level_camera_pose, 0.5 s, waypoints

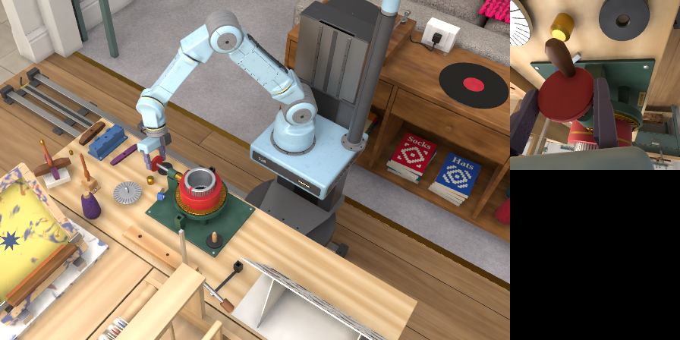R -256 1330 1133, 10 94 -33, 55 22 80, 56. Base. Camera 1423, 3 77 63, 100 -4 0
R436833533510594467555522580056 B500500500

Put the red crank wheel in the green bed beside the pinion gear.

R444833528510594467555523580046
